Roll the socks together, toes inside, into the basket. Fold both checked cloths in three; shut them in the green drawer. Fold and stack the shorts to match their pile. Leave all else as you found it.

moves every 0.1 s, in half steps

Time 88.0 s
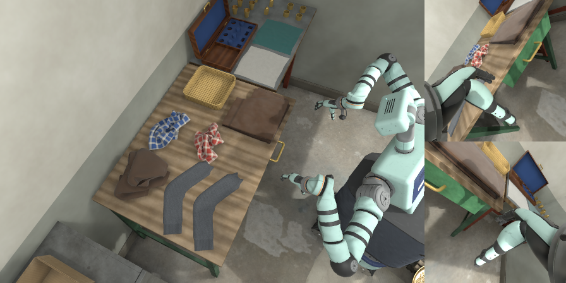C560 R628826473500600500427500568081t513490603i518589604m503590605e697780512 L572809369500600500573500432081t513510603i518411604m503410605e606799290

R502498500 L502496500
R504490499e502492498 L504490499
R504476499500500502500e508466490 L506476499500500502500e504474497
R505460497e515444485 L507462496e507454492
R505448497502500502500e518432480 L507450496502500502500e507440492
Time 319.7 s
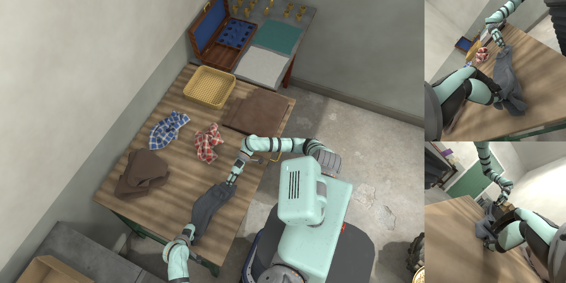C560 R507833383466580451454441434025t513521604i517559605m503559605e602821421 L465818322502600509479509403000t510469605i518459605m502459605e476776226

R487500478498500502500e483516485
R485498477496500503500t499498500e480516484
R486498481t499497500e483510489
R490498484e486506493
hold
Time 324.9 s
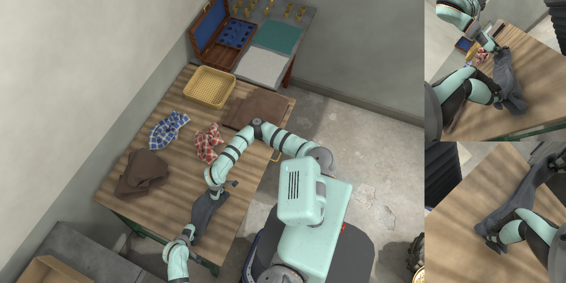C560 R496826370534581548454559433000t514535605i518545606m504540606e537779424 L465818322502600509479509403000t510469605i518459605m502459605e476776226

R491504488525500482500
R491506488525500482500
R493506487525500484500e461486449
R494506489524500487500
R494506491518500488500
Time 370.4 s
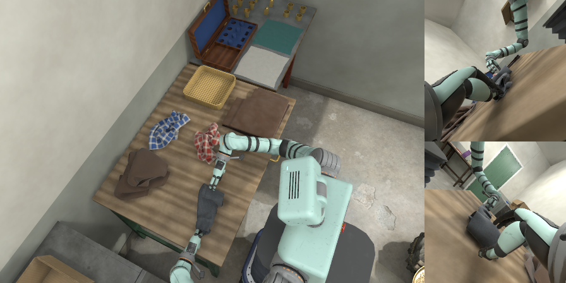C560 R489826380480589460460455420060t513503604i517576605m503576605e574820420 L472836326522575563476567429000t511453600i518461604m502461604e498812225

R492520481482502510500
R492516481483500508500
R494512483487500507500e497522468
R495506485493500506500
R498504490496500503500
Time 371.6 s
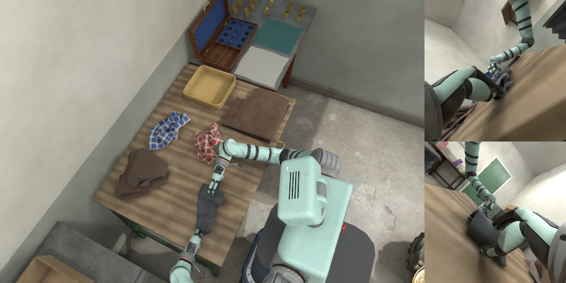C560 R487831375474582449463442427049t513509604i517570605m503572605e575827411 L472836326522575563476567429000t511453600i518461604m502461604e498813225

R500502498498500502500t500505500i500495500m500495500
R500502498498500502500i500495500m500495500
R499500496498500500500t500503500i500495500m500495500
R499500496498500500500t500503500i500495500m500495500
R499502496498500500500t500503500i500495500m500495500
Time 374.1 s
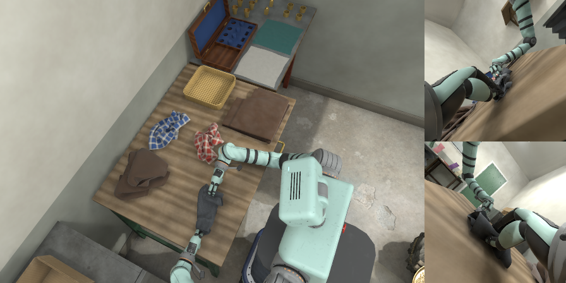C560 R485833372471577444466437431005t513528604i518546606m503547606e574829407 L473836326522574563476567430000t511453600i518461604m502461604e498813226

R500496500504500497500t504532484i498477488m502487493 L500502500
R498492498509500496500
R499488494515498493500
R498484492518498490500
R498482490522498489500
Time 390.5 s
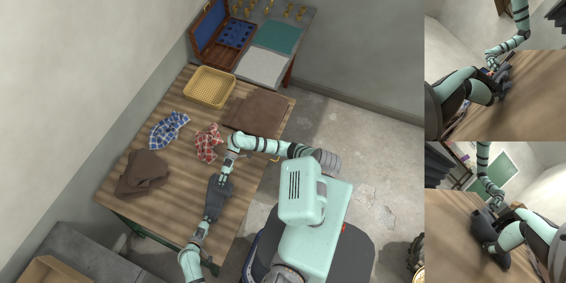C560 R499833385479588457461452422034t513516604i518566606m503560605e584824418 L480835339519582555474558423000t513464603i518454605m504454605e492812231

R499502496t500503500i500494500m500495500 L502500500t499505502
R499502496t500503500m500496500 Lm500501500
R499502496i500496500m500496500
R499502496t500502501i500495500m500495500
R499502494498502500500t500502501i500495500m500495500
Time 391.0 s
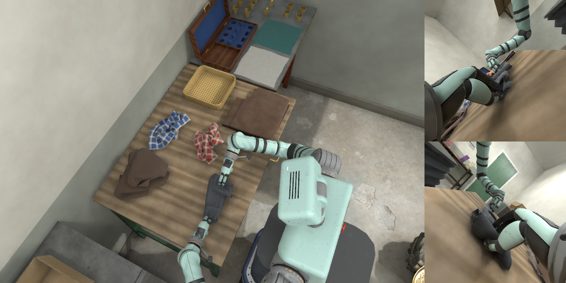C560 R498833385478587456461451422021t513522604i518558605m503553605e584825417 L480835339519582555474558423000t513464603i518454606m504455605e492811231

R499504494t499502500i500495500m500495500
R501504496498500500500t499503500i500495500m500495500
R499504496t500503500i500494500m500495500
R499504494498500500500i500494500m500494500
R499504494t500503500i500494499m500493499
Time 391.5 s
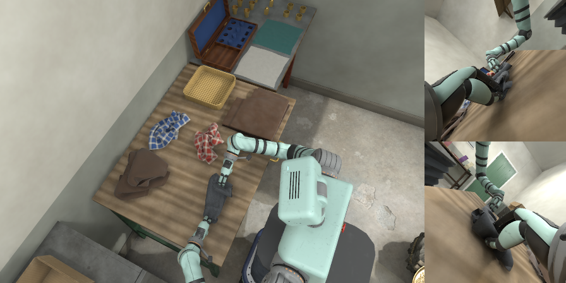C560 R498834384477586455461449423011t513526604i518552606m503548606e584825416 L480835339519582555474558423000t513464603i518454606m504455605e492811231

R499504494498500500500t500499501i500493500m500492499
R496504491t500499500i500493499m500498498
R496506491i500492499
Ri500491498 Lt500504501
R499506494t500501500i499495499m501498499
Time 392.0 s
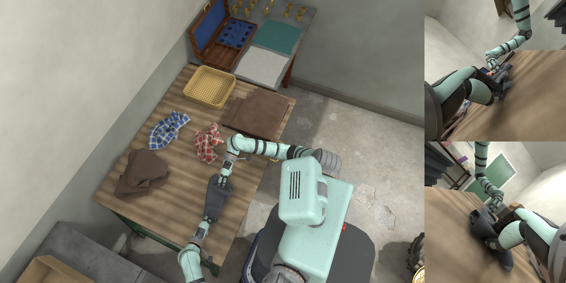C560 R497834383477586454461449423009t512525604i519546607m503547606e583826416 L480835339518582555473558423000t513464603i518454606m504455605e492811231

Rt501513496i498489495m501493497
Rt503525491i498482491m501490496
Rt505533485i498477487m501487494
Rt505532485i499478488
Ri499478488
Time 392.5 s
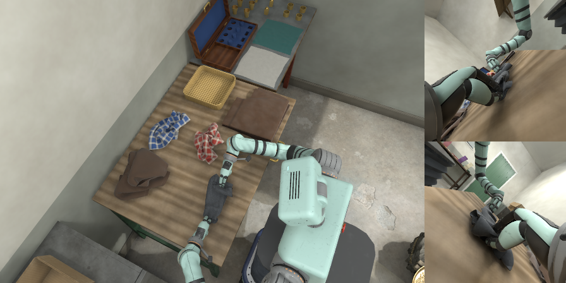C560 R497834382477586454461449423006t512527604i517544605m507545605e583826415 L480835339519582555474558423000t513464603i518454606m504455605e492812231

Rt505532485i498478488
Ri498477488m496487494
R502500498504500499500t505533484
R501496496509498496500
R499488496515498493500i497476488
R499480496520498490500m496487493
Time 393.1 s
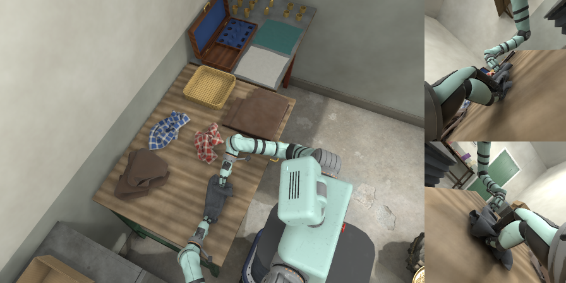C560 R497833382480589460460455420005t512526604i518544606m508545606e582824418 L480835339519582555474558423000t513464603i518454606m504455605e492812231

R499478494524496489500m496486493
R499476494526496488500t505535483i497476487
R498478492526498486500m497486493
R498480490526498486500e459466521
R495478485526496488500
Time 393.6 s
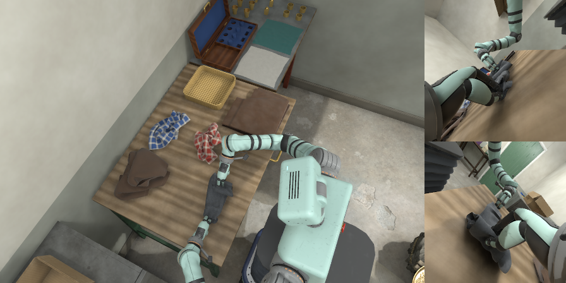C560 R496828381492598483459481411005t512525605i518542605m504543606e573814426 L480835339519582555474558423000t513464603i518454606m504455605e492811231

R492478481526496488500t505537483m500486493
R491482477526496488500
R490484471524496489500t505538482
R489488470526498488500i497476487m500486492
R490492471526498488500
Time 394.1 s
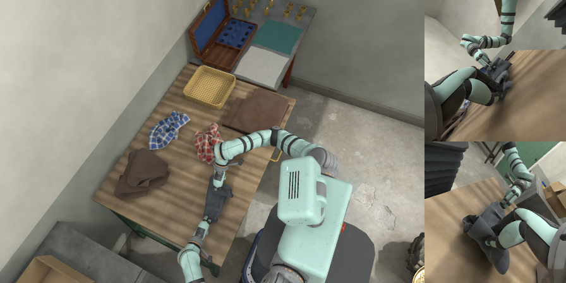C560 R494824375503600509461509408005t512525605i518541605m504542606e558803428 L480835339519582555474558423000t513464603i518454606m504455605e492811231

R488496472526496488500
R489498470525496491500
R489502470523498491500t506539481m501486492
R490504471523498491500e451480470
R493504477519498492500
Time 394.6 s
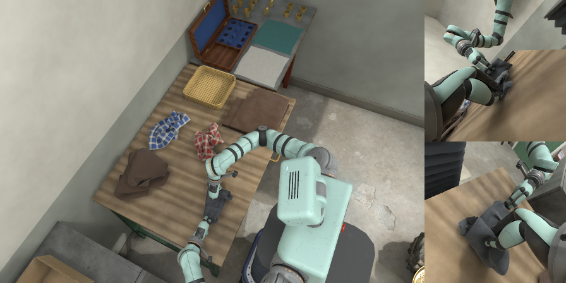C560 R491825368513594532466534413004t512524606i518540605m503541606e543794422 L480835339519582555474558423000t513464603i518454606m504455605e492811231

R496502482513498495500
R498500490506498499500t506540481
hold
hold
R501500494498500500500
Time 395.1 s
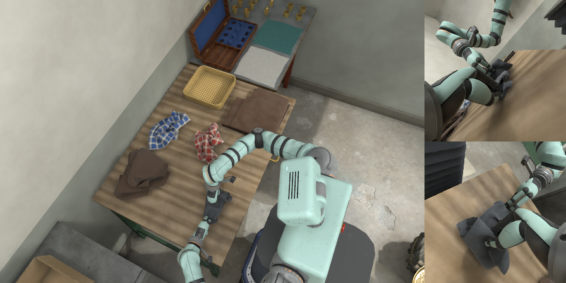C560 R490825366514591538467540415004t512523606i518540605m503540605e539792419 L480835339519582555474558423000t513464603i518454606m504455605e492812231

R497504486496500501500
R495506485496500501500
R495504487496500503500
R498502492
hold
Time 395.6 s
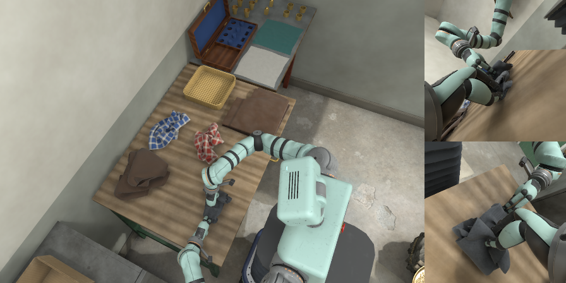C560 R488827362513593535467538413004t512523606i518540605m503540606e538795417 L480835339519582555474558423000t513464603i518454606m504455605e492812231

hold
hold
L498490492498500500500t499506502m500499500
R502496500502500500500 L494478483495500503500t499511502i500494500m500493501
R502496498505500497500 L489464478491500504500t500516501i500486500m500487500
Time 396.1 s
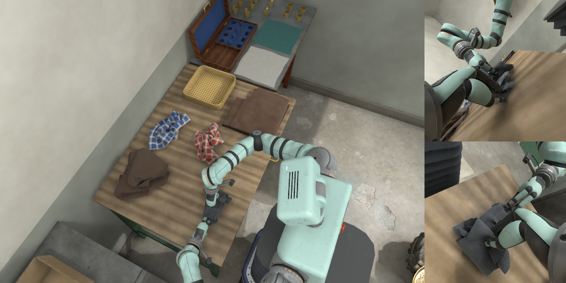C560 R488827362514592536467539414004t512523606i518540605m503540606e538794417 L479832336517583552473555421007t512471604i518452605m504451606e491809229

R501498496509500496500 L486452474489500504500t500516500i500483500m500487500
R501500496513500495500 L480444474485500505500m500488500
R499500496517500494500 L476438474483500506500
R499500496519500492500 L475436477483500506500
R501500496519500492500 L473438479483500506500
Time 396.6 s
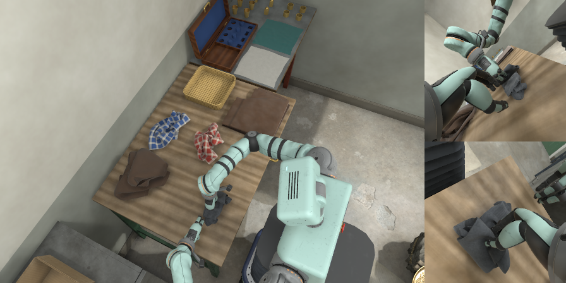C560 R488828361519585550470553421004t512523606i518540605m503540605e532789413 L472817328513591539471541414035t512484604i518437605m504437606e483792224

R501500496519500494500 L473438479483500506500
R501500496521500494500 L475436479485498505500
R501502496523500491500 L475436479487498505500
R501502496523500491500 L473438479487498505500
R501502494523500493500 L474442483488498502500
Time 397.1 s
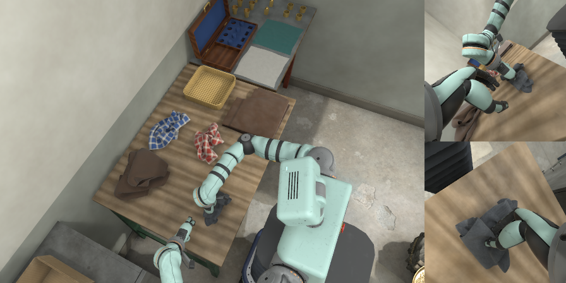C560 R488828360525571566475571434004t512523606i518539605m503540605e525781406 L464800322508596526471527408036t512485604i518437605m504437606e478776223

R501502496521500494500e480488465 L476448485488498502500
R502500498515500495500 L481458488491498504500
R502498498511500496500 L488468492495498503500
L495482497
L500492500498500500500
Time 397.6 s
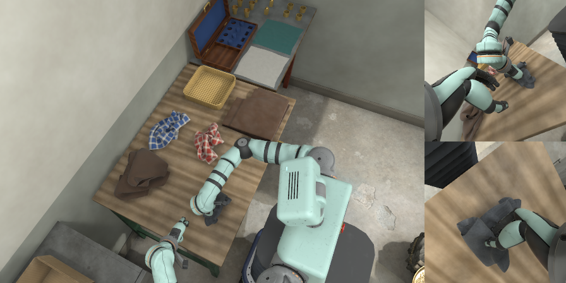C560 R487829360528562574478579443004t512523606i518539605m503540605e522778400 L459793319506598520472521406036t512485604i518437605m504437606e477768224

hold
hold
Rt505540481
Rt504532488i498487493m501495496
Rt502513496i500504499m500508499
Rt501499499i500516501m500515500
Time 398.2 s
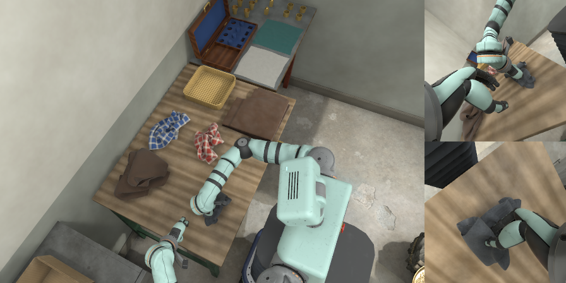C560 R487829360528562573478579442006t512525606i518542605m504543605e522778400 L459793319506598520472521406036t512485604i518437605m504437606e476768224

Rt501496499i499517501
Rt501494499i499514499m500512499
Ri500507499m500506500
Rt500499500i500501499m500502500
Ri500498500
Rt500505500i500499500
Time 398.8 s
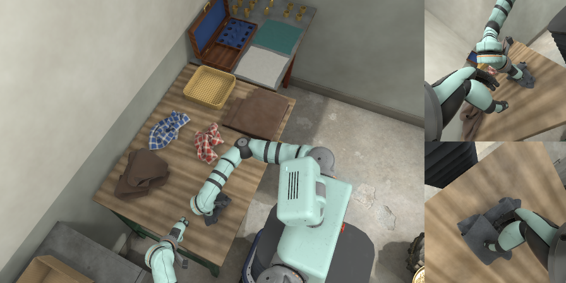C560 R487829360528562573478579442025t513521604i518559605m503558605e522778400 L459793319506598520472521406036t512485604i518437605m504437606e476768224

Rt500511498i500496499m500498499
Rt501515496i500493498m500496498
Rt501510497i500495499m500497499
Rt500502499i500499500m500499500
Rt500498501i500501501
Rt500497502i500502501m500501501
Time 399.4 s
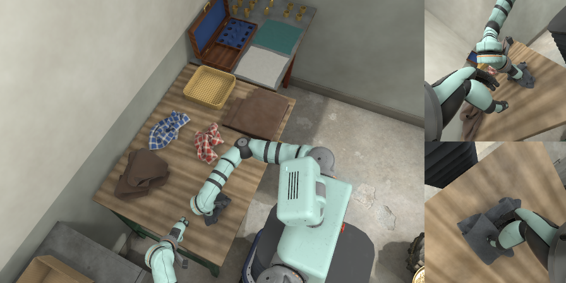C560 R487829360528562573478579442012t513531602i518555604m503555604e522778400 L459793319506598520472521406036t512485604i518437605m504437606e476768224

R501490494496500501500t500493502i500505501m500504501
R497482486491500504500t499483502i500513501m500513501
R495474485485500507500t499475501i500519501m500519501
R495468487479500508500t500478500i500517500m500517500
R501462494475498509500
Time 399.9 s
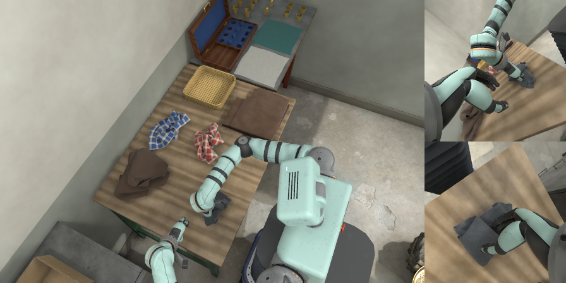C560 R486824356525571566475571434053t513508605i518574606m503573606e522778402 L459793319506598520472521406036t512485604i518437605m504437606e476768224

R505456503473500510500
R508456511473500510500
R509456514473500510500e527516541
R510460518473500510500
R510466520473500510500
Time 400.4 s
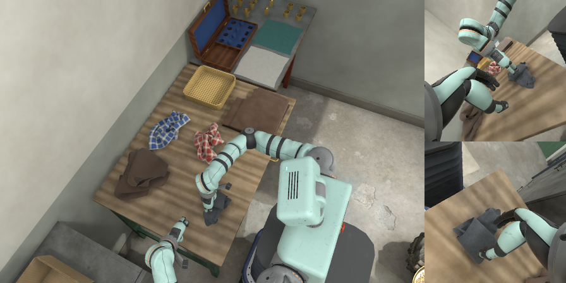C560 R487813358517587545469549418063t513502604i518578605m503577605e529780413 L459793319506598520472521406036t512485604i518437605m504437606e476768224

R512476520473502510500
R513486522473502510500
R514492526473500510500
R516498527474502512500
R517502531474502512500
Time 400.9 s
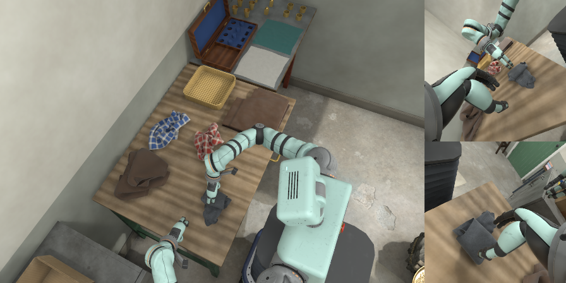C560 R490811364508598521464522409063t513502604i518578605m503577605e541790423 L459793319506598520472521406036t512485604i518437605m504437606e476768224

R518504535473502510500e559554518
R520508539473502510500e564556513
R523512540473502510500e566554513
R521516543475502509500e565550509
R521518543477502509500
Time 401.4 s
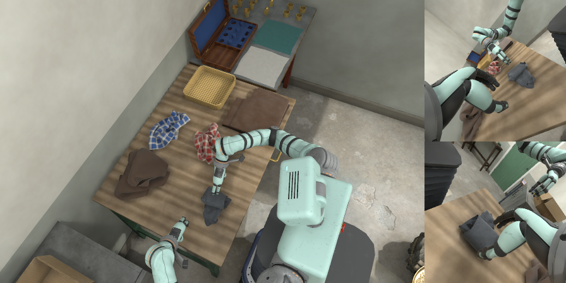C560 R494814374498600495462495408063t513502604i518578605m503577605e559804427 L460793319506598520472521406036t512485604i518437605m504437606e476768224

R518518535481502508500 L502496500
R514516526487500507500
R509508514493500504500
hold
hold
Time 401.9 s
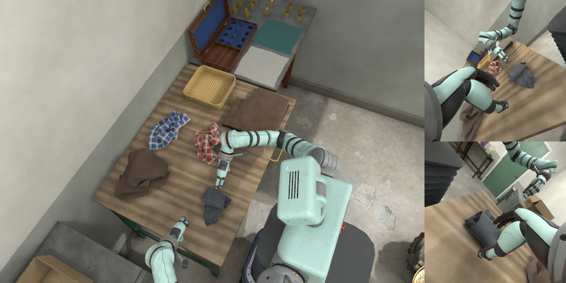C560 R497817380493598484462482409063t513502604i518578605m503577605e569810427 L460792319506598520472521406036t512485604i518437605m504437606e476768224

hold
R502498500
hold
R505498503 L505498503 B500502500
R508498509 L508498509 B500505500
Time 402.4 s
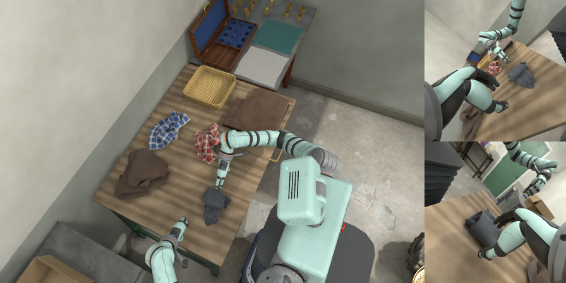C560 R497818380493598484462482409063t513502604i518578605m503577605e569810427 L460793319506598520471521406036t512485604i518437605m504437606e476768224

R508496511 L509496512 B500507500
R509496514 L509496514 B500509500
R510498520 L512498518 B500512500
R513498522 L513498522 B500513500
R515496521 L513498522 B500514500
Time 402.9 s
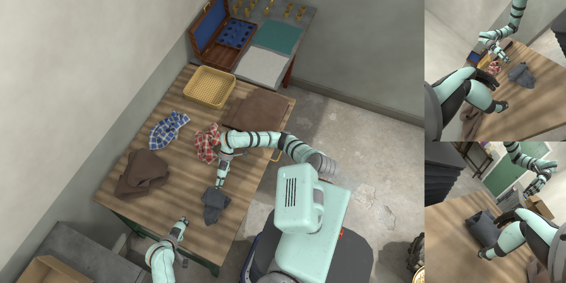C560 R497817380493598484462482409063t513502604i518578605m503577605e570809425 L460793319506598520471521406036t512485604i518437605m504437606e471769223

R516496525 L515498523 B500515500
R516498525e513500503 L518496525 B500515499
R515498523 L515496523 B500514499
R513496522 L513496522 B500513500
R512498520 L512496520 B500511500
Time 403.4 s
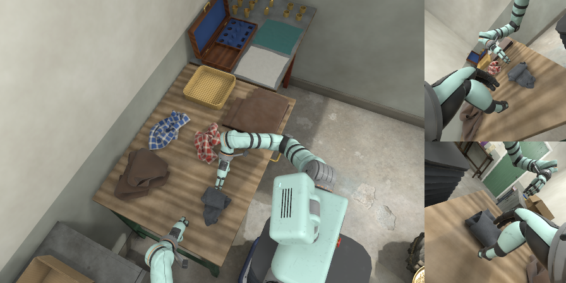C560 R497817379493598484462482409063t513502604i518578605m503577605e571808420 L459792319506598520471521406036t512485604i518437605m504437606e465770221

R512498516 L512498516 B500510500
R509498514 L511498514 B500508500
R506498509 L508496509 B500505500
hold
hold
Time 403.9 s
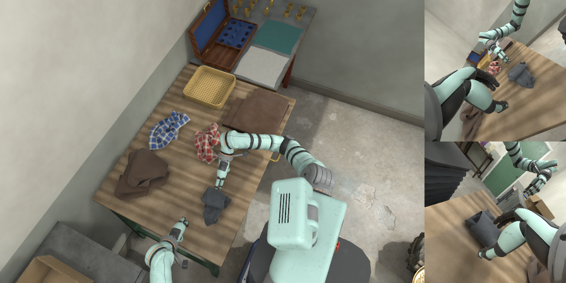C560 R497818379493598484462483409063t513502604i518578605m503577605e572808417 L460792319506598520471521406036t512485604i518437605m504437606e462771220

R502502500498500500500 L509508504504500499500t500499500i500502500m500502500
R499504496496502503500 L514520507510500498500t500493500i500507500m500507500
R498508492495502503500 L518530508515502495500t500488500i500512500m500513500
R498512490493502504500 L522540510519502494500t500489500i500512500m500512500
R496514491491504504500 L525548513523502493500t500491500i500506499m500506499
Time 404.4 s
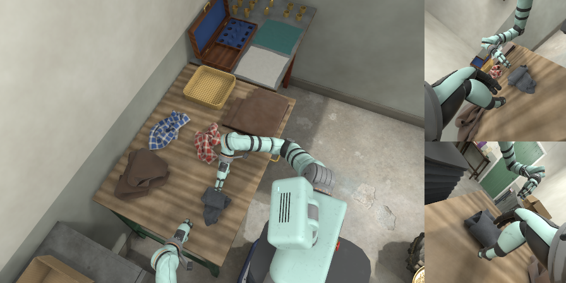C560 R496820378490597479460477411063t513502604i518578605m503577605e573811415 L464801322510594532471534410013t512474604i518448606m504449606e465779218

R496516491491504504500 L528552517523502491500t500497500i500504499m500503499
R496516489491504506500 L528554517523502491500t500501500i500501500
R496516489489504506500 L528554517525502493500t501495498i499505499m500503499
R496514489489502504500 L528554519523502493500t500499500i500501500m500501500
R498516488491502504500 L526554519519502494500t501493498i500503498m500501499
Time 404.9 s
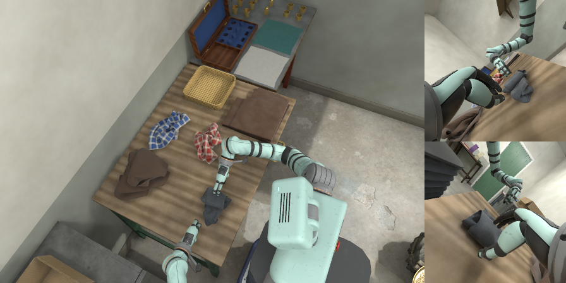C560 R494825375486594469459466415063t513502604i518578605m503577605e575818410 L471816328518584552473555421005t513470604i518452605m504452605e474800218

R496516489491502506500 L526554519t501487495i500507497m500504498
R496516489489500506500 L527554521t500501500i500499500m500499500
R498514488489500504500 L525550521t500497499i500502500m500501500
R498512488491500504500 L522546518500500500500t500504502i500498501m500498501
R498510490493500506500 L517536515t501496499i499503499m500501500
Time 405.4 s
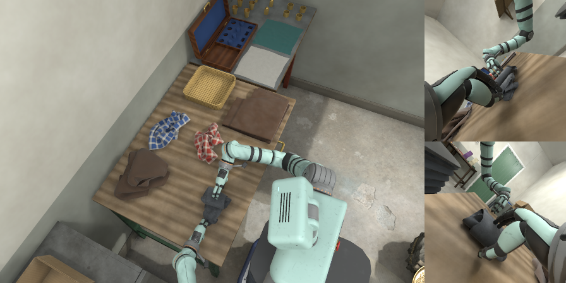C560 R493830371481590461461456419063t513502604i518578605m503577605e576823404 L478831334519582554473557422000t513466603i518454604m504452604e480812223

R498506492495500503500 L512526510t501490496i499507497m500504499
L507512505t499505502i500497502m500498501
hold
R502498500
Lt500503501i500498500
hold
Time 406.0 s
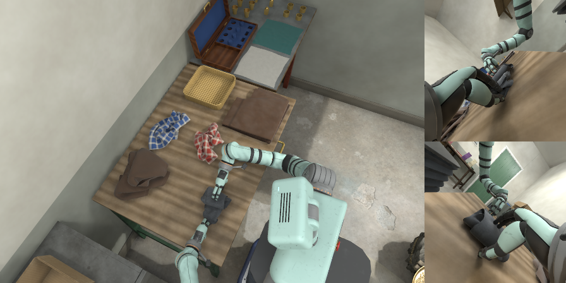C560 R492831371480589459461455420063t513502604i518578605m503577605e576824402 L479834335519582554473557422007t512470605i517451605m504451605e482815224

hold
R500496498
Rt499499500 L500496498
Rt500499500
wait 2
L502498498
L502500498
